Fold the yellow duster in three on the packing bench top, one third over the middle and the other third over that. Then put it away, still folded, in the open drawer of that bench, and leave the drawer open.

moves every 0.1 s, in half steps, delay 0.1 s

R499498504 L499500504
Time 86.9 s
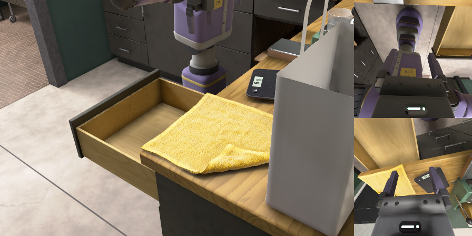C535 R514611520500600500572500570068e461580518 L552604556500600500428500430068e597566587

R500500498500496502500
R502502488497488504500
R501504476495480507500
R503504466495472509500
R503504460494468511500
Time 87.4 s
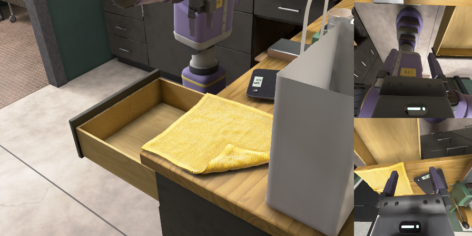C535 R514612514495600497560505579068e463579517 L552604556500600500428500430068e597567587

R504506456492466511500
R504506456492464511500
R504506456492464511500
R504506456492466513500
R504506456492466513500
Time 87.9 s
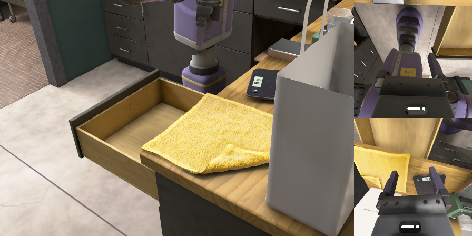C535 R516614501486598489530515594068e468576515 L552604556500600500428500430068e597566587

R504504456492464511500
R504504454492464511500
R504506454492464511500
R504506456492464511500
R506506456492466513500
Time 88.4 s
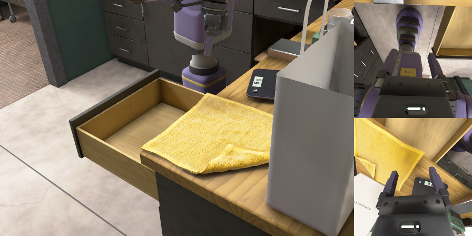C535 R517616488481595477495522597068e472575513 L552604556500600500428500430068e597566587

R506504454492466513500
R506504454492464511500
R506504456492464511500
R506504454492464511500
R506506454492464511500
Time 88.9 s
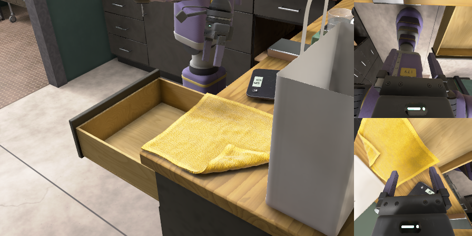C535 R518618474479591465461525589068e476575512 L552604556500600500428500430068e597566587

R506504454492464511500
R506504456492464511500
R506504456492464511500
R506504454492466513500
R508504455492466513500
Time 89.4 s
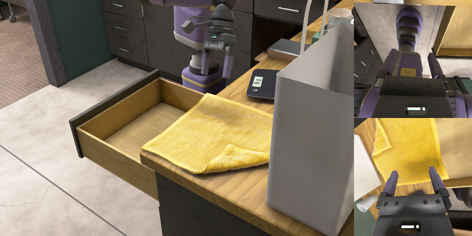C535 R520620461482587454431523569068e479575510 L552604556500600500428500430068e597566587

R508504457492464511500
R508504457492464511500
R508504457492464511500 L499498504
R508504457492464511500
R508504457492464511500
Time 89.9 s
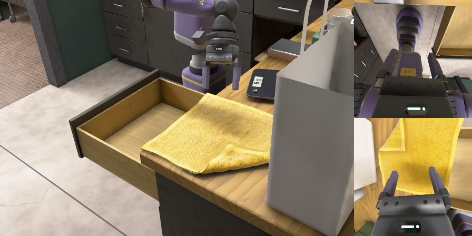C535 R522622448490582444410516540068e482577509 L552604556500600500428500430068e597566587

R508504457494464511500
R510504457492464511500
R510502459492466511500
R507502461492466511500
R507502463493468509500
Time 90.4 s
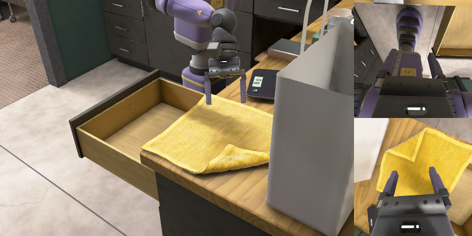C535 R525624435500579438400506508068e488580507 L552604556500600500428500430068e597566587

R506502469495474507500
R507502477495478507500
R504500482495480505500
R503500490497488504500
R500498500498496500500
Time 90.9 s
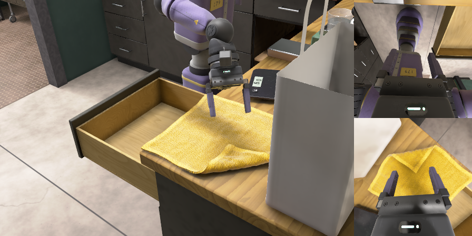C535 R526625427507577437401500488068e493583506 L552604556500600500428500430068e597566587

hold
hold
hold
hold
R501500506 L500500502
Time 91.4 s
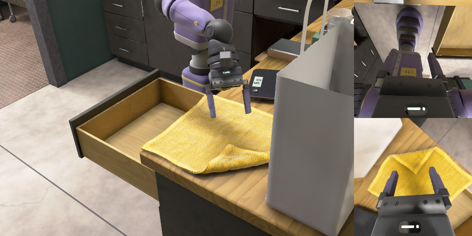C535 R526625427508577436401500488068e493583506 L552604556500600501428501430068e597566587

R501510506e508530497 L500512502e501522494
R501528506500500502500e503560494 L501528504e503544490
R497542506e501578494 L502540502e506558487
R497546506500500500500e503576496 L500548502e506558489
R497546506e504572497 L499548504e505556491
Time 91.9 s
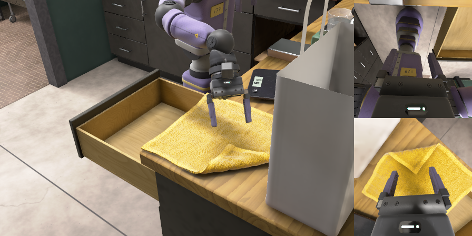C535 R526634427508577437401499488068e492598505 L552613556500600501428500430068e598577585

R501536506e506566497 L499540506e503550490
R499522506e506558497 L499526506e501540492
Re510536497
hold
hold
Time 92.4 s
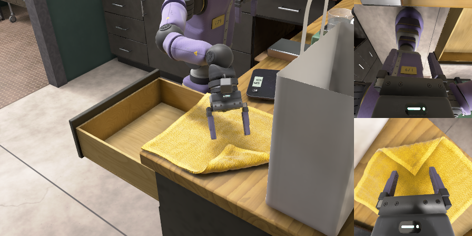C535 R526640427508577437401500488068e491609505 L552619556500600500428500430068e599585584

hold
L500500502
hold
R500500502
R500504498
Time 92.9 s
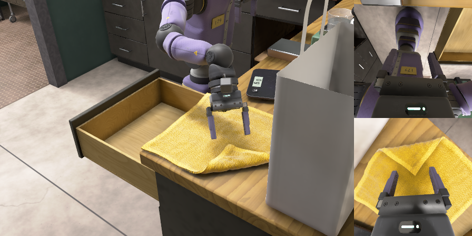C535 R526640427508577437401500487068e492609505 L552619556500600501428501430068e599585584

R503504496
R501504496
R501504496
R500504498
R500504498
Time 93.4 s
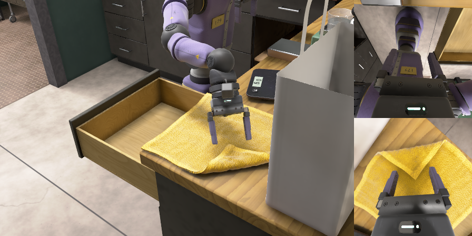C535 R526642424508577437401500487068e496609504 L552619556500600500428501430068e599585584

R500504498
R500506502
R499508506
R497508508
R497508508
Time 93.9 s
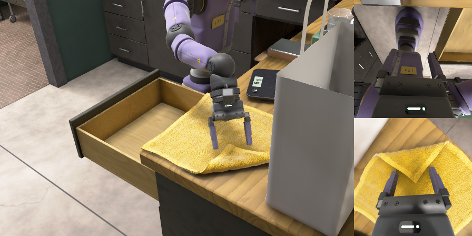C535 R527645423508577437401500487068e498610504 L552619556500600501428501430068e599585584

R499508508
R501508508
R499506508
R499504508
R499504508
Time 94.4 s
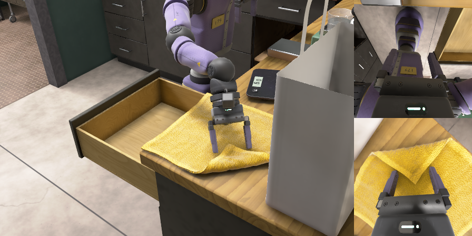C535 R527647423508577437401500487068e498611505 L552619556500600501428501430068e599585584

R499504508
R499504508
R499506508
hold
hold
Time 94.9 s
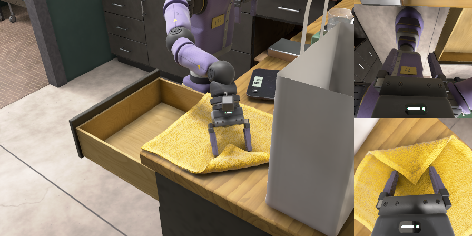C535 R527649423508577436401500487068e498612505 L552619556500600500428500430068e599585584

hold
R499498506
hold
R499498508
hold
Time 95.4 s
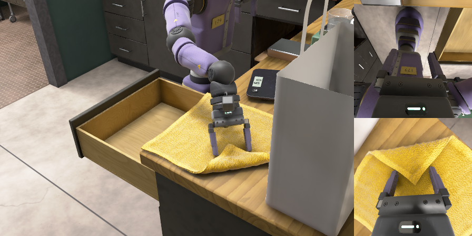C535 R527649423508577437401500487068e498612505 L552619556500600501428501430068e599585584

hold
R499496508
R499494508
hold
hold
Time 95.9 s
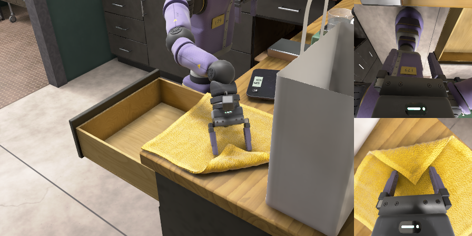C535 R527649423508577437401500487068e498612505 L552619556500600501428501430068e599585584

hold
hold
R499496506498500500494
R499496506498500500490
R499496508500500500490
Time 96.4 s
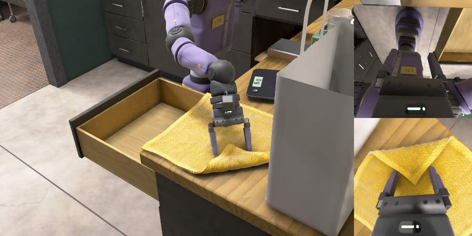C535 R527648423508576436401500488068e498612505 L552619556500600501428501430068e599585584

R499496508500500500490
R499496508500500500490
R499498508500500500490
R499498508500500500490
R499498508500500500490
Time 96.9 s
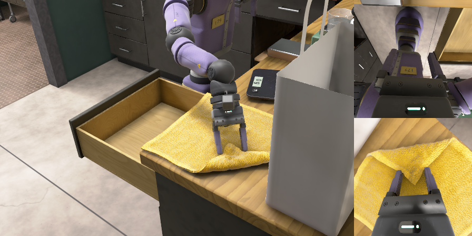C535 R527648423508577436401500488039e498612505 L552619556500600501428501430068e599585584

R499496508500500500504
hold
hold
hold
hold
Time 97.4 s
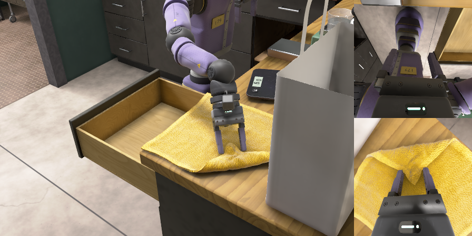C535 R527648423508577437401500487043e498612505 L552619556500600501428501430068e599585584

R499498508500500500490
R499498508500500500490
R499498506498500500490
R499498506498500500490
R497498508500500500490
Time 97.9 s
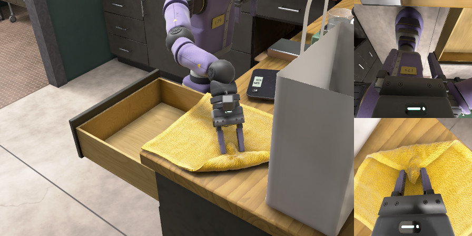C535 R527648423508577436401500487024e498612505 L552619556500600501428501430068e599585584

R499496508500500500494
R499496508
R499498508500500500503
hold
hold
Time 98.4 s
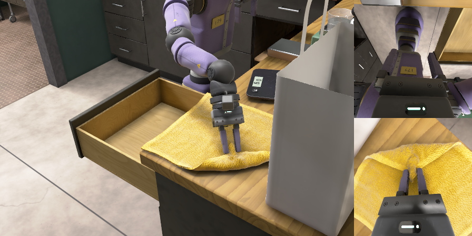C535 R527648423508577436401500487019e498612505 L552619556500600501428501430068e599585584

R499496508500500500490
R499496508500500500490
R499498508500500500490
R499498508500500500494
R499496508498500500495
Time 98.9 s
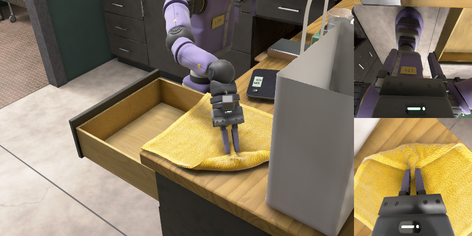C535 R527648423508577437401500487008e498612505 L552619556500600501428501430068e599585584

hold
R499498506500500500500
hold
hold
R499496508500500500490
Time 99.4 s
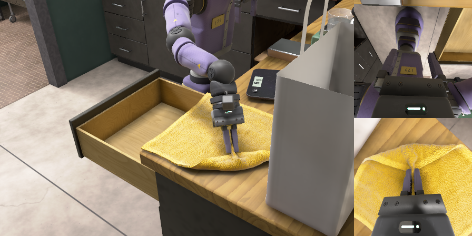C535 R527648423508577436401500487005e498612505 L552619556500600501428501430068e599585584

hold
hold
R499498508
hold
hold
